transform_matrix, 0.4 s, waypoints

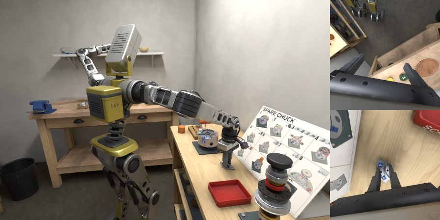R 189 -574 22, -1 0 -100, -98 21 1, 23. L 331 316 410, 0 0 -100, 0 100 0, 110. Base. Camera -552 -799 509, 74 60 -28, 62 -78 -3
right matrix: -0.207 -0.978 -0.007 0.189 -0.978 0.207 -0.003 -0.574 0.005 0.006 -1.000 0.022; gripper: 0.023
left matrix: -1.000 -0.001 0.000 0.331 -0.001 1.000 0.000 0.316 0.000 0.000 -1.000 0.410; gripper: 0.110
base: 0.000 0.000 0.000

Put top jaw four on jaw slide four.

right matrix: -0.205 -0.979 -0.004 0.188 -0.979 0.205 -0.001 -0.574 0.002 0.003 -1.000 0.023; gripper: 0.000
left matrix: -1.000 -0.001 0.000 0.331 -0.001 1.000 -0.001 0.316 0.000 -0.001 -1.000 0.410
